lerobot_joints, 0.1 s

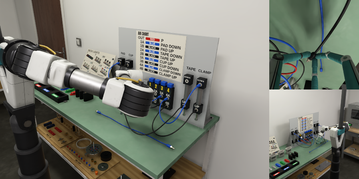R joints 63 66 -81 125 80 -56 -95, 495 -157 86, 14 46 -87, -89 45 9, 8, tips 0 -16 199, 7 6 197, -5 5 198. Torso joints 493. Base. Camera -223 -933 668, 67 63 -38, 69 -72 1
{"j1.pos": 62.9, "j2.pos": 65.6, "j3.pos": -80.8, "j4.pos": 124.9, "j5.pos": 79.5, "j6.pos": -55.7, "j7.pos": -95.2, "grip.pos": 5, "thumb_x.pos": 0.0, "thumb_y.pos": -15.9, "thumb_z.pos": 199.2, "index_x.pos": 6.6, "index_y.pos": 5.9, "index_z.pos": 197.1, "middle_x.pos": -4.9, "middle_y.pos": 5.0, "middle_z.pos": 197.6, "t1.pos": 493.1, "forward.pos": 0.0, "left.pos": 0.0, "turn_left.pos": 0.0}

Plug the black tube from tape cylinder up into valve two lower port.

{"j1.pos": 61.6, "j2.pos": 66.2, "j3.pos": -80.2, "j4.pos": 124.8, "j5.pos": 72.1, "j6.pos": -54.3, "j7.pos": -81.0, "grip.pos": 3, "thumb_x.pos": 0.0, "thumb_y.pos": 5.0, "thumb_z.pos": 192.0, "index_x.pos": 1.5, "index_y.pos": -9.9, "index_z.pos": 192.1, "middle_x.pos": -1.9, "middle_y.pos": -11.0, "middle_z.pos": 193.6, "t1.pos": 493.1, "forward.pos": 0.0, "left.pos": -0.1, "turn_left.pos": 0.0}
